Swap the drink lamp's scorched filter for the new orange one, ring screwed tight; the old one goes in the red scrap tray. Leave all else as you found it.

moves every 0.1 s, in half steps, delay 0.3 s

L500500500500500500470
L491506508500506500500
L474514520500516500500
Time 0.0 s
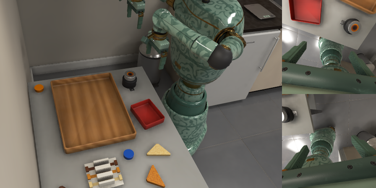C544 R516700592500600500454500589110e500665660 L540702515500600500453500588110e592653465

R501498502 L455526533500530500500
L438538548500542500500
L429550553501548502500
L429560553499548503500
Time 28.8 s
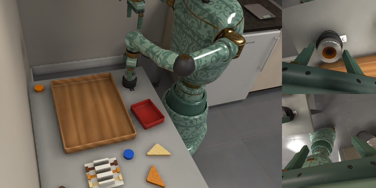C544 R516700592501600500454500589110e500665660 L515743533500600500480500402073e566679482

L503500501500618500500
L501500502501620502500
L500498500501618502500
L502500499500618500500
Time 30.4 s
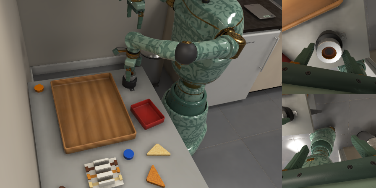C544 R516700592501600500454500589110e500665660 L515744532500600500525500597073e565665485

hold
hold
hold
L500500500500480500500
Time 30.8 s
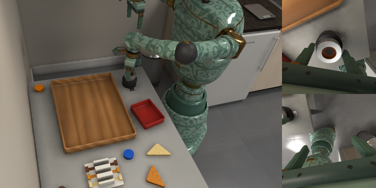C544 R516700592501600500454500589110e500665660 L515743532500600500525500597059e565665485

L500500500500448500500
L503498501500416500500e501512495
L503498501500392500500
L501498502502382499500
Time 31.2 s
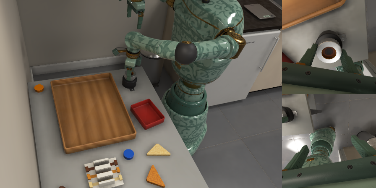C544 R516700592501600500454500589110e500665660 L515743532500600500515500599059e565665485

L500498500502380499500
L500498500500376500500
L500498500500376500500
L500498500501376502500
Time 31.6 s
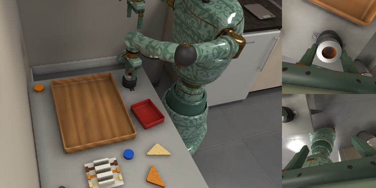C544 R516700592501600500454500589110e500665660 L515743533500600500442500581058e565668485

L501498502500378500500e504524491
L502496499500378500500
L501496497500376500500
L502496499500378500500
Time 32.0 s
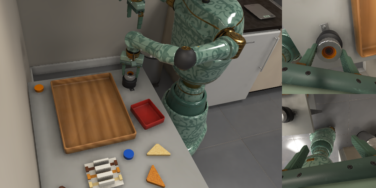C544 R516700592501600500454500589110e500665660 L515743533500600500400500505059e566671484

L501498502500378500500
L501498502500378500500
L501498502500378500500
L501498502502378499500
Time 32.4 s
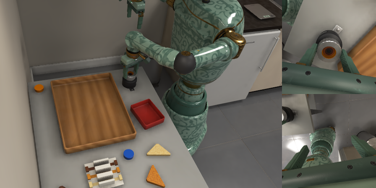C544 R516700592501600500454500589110e500665660 L515743532500600500434500425059e566675482

L500498500500378500500
L500496500500378500500
L501498502502378499500
L503498501502376499500e503534498
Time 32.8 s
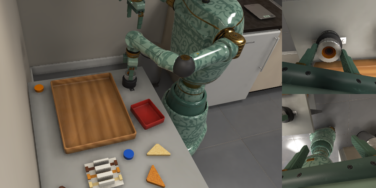C544 R516700592501600500454500589110e500665660 L516743533500600500517500401059e566680482

L500498500501378502500
L499498498500376500500
L502498499500378500500
L503498501500378500500
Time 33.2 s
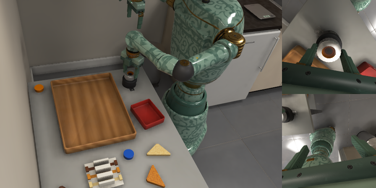C544 R516700592501600500454500589110e500665660 L515742533500600500588500452058e567685482

L501498502500378500500
L501498502500378500500
L503496501500378500500
L503496501502386499500e503536510
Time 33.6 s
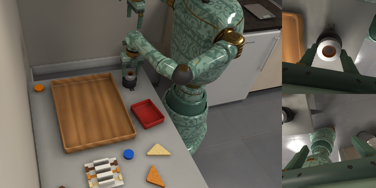C544 R516700592501600500454500589110e500665660 L515742533500600500593500538059e567691482

L501498502500400500500
L500498500500428500500e504540514
L500500500500466500500
L502500499500490500500
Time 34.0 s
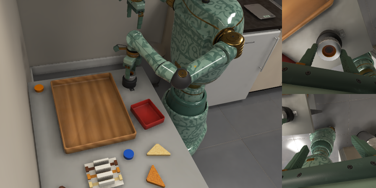C544 R516700592501600500454500589110e500665660 L516742533500600500533500594059e567698484

hold
hold
L500500500500498500515
hold
hold
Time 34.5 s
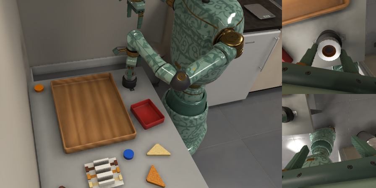C544 R516700592501600500454500589110e500665660 L516742533500600500511500599058e568703486

hold
L503498501500518500500
L503500501500552500500
L500500500500584500500
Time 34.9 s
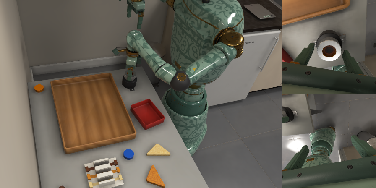C544 R516700592501600500454500589110e500665660 L515742533500600500510500599073e568703486

L500498500500604500500
L501498502500616500500e497458488
L501500502500618500500
L502500499500618500500
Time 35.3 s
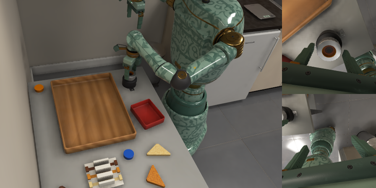C544 R516700592501600500454500589110e500665660 L516742533500600500544500590073e568701484

L502500499500618500500
L500500500501618502500
L501500502501618502500
L501498502498618501500
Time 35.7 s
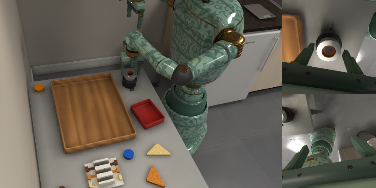C544 R516700592501600500454500589110e500665660 L516742533501600500597499523073e567692482

L500498500498618501500
L500500500500618500500
L502500499500618500500
L501500502500616500500
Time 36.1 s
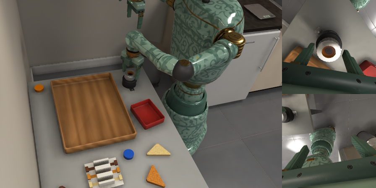C544 R516700592501600500454500589110e500665660 L515742533500600500572500430073e567685482

L501500502500620500500
L500500500501620502500
L502500499501618502500
L502498499500618500500e499486503
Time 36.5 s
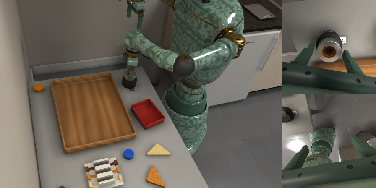C544 R516700592501600500454500589110e500665660 L515743533500600500491500400073e566679482

L500500500500620500500
L500500500500618500500
L500500500498618501500
L501500502500618500500
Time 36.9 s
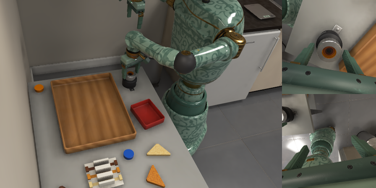C544 R516700592501600500454500589110e500665660 L515742533500600500417500445073e566675482

L501500502500620500500
L500500500500620500500
L502498499500618500500
L503500501500618500500
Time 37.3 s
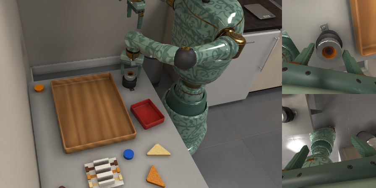C544 R516700592501600500454500589110e500665660 L515743533500600500402500519073e566671483

L500500500500618500500
L500500500500610500500
L500500500500596500500
L501498502500568500500
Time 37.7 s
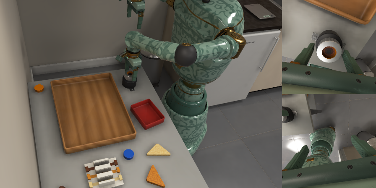C544 R516700592501600500454500589110e500665660 L515743533500600500464500593073e565667485

L503498501500530500500
hold
L500500500500500500500
hold
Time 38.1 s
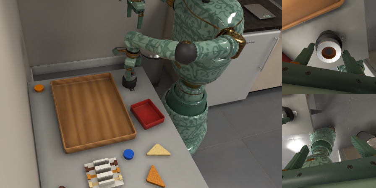C544 R516700592501600500454500589110e500665660 L515743533500600500525500597073e565665486

hold
L502498499500500500476
hold
hold
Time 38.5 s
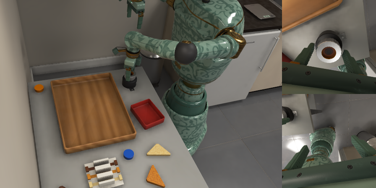C544 R516700592501600500454500589110e500665660 L515743533500600500525500597073e565665486

hold
L501498502500480500500
L501498502500448500500
L503498501500414500500
L503498501500392500500e502516492
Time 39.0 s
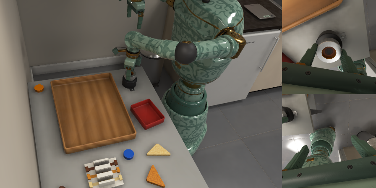C544 R516700592501600500454500589110e500665660 L515743532500600500526500597058e565665485

L500496500500380500500
L500496500501380502500
L500498500501378502500
L501498502502376499500
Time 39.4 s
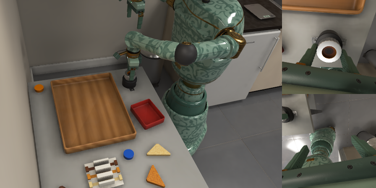C544 R516700592501600500454500589110e500665660 L515743532500600500481500598059e565667485

L500496500500376500500
L499496498500378500500
L502498499500376500500
L502498499500376500500
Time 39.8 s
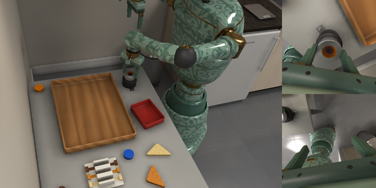C544 R516700592501600500454500589110e500665660 L515743533500600500407500537059e565670484

L502498499500378500500e501526495
L501496502500376500500
L501496502500378500500
L501498502500380500500
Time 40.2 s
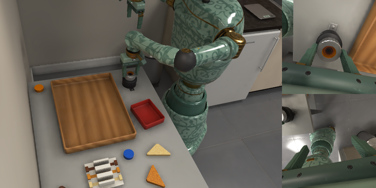C544 R516700592501600500454500589110e500665660 L515742532500600500413500452059e566673483

L501498502502376499500
L500498500500378500500
L501496502500376500500
L501496502502378499500
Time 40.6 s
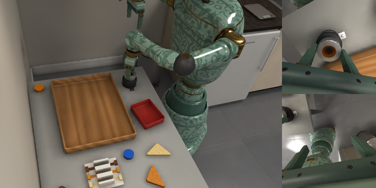C544 R516700592501600500454500589110e500665660 L515742533500600500472500404059e566678482

L501498502502378499500
L503498501500378500500
L500498500501376502500e504536500
L501498502502378499500
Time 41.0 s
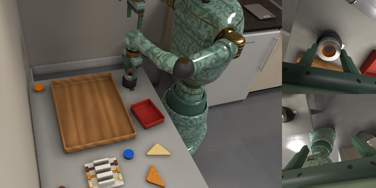C544 R516700592501600500454500589110e500665660 L515742532500600500567500425059e566683482

L501498502500378500500
L501498497500378500500
L502496499500378500500
L502496499500378500500
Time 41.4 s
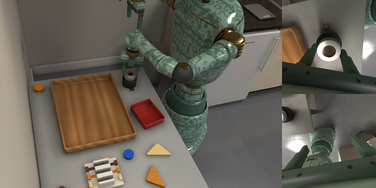C544 R516700592501600500454500589110e500665660 L515741533500600500600500494059e567690482

L501498502500386500500
L501498502500398500500e503538512
L502498499500428500500e502544515
L502498499502466499500
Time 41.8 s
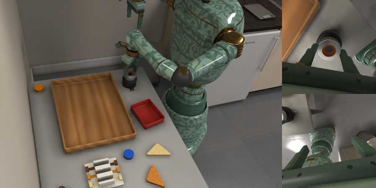C544 R516700592501600500454500589110e500665660 L516741533500600500559500581059e567696483

hold
hold
hold
L500498500500498500515
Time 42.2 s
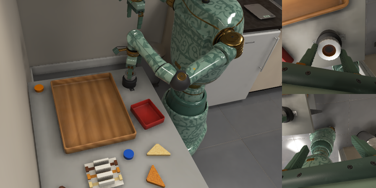C544 R516700592501600500454500589110e500666660 L516741533500600500511500599058e568703485

hold
hold
hold
L501502502501514502500
L501504502501542502500
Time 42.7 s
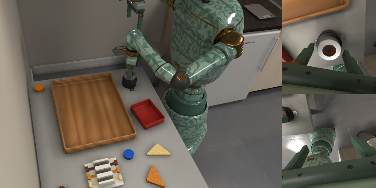C544 R516700592501600500454500589110e500665660 L515741533501600500510500599073e567703486

L503508501498568501500
L502508499498586501500
L500508500500586500500
L500506500500572500500e498472492
